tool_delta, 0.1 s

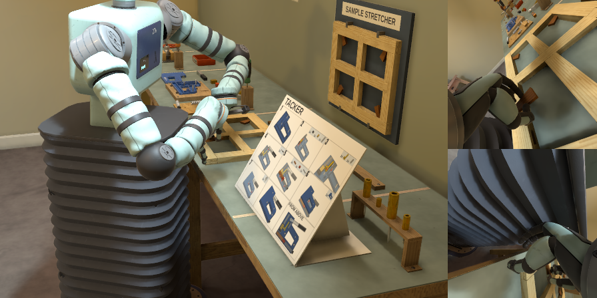R -80 643 1507, 22 95 24, -82 4 58, 38, tips 13 14 105, 18 65 105, 3 65 105. L -31 656 1698, 1 100 -1, 46 -1 -89, 7, tips 15 -24 91, 15 -52 92, 5 -37 56. Base. Camera 693, 0 37 93, 100 0 0

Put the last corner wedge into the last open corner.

R500500500500500500501t500499500i500500500m500500500 L494498500501499508497t500499499i500503499m500500501 B500500500
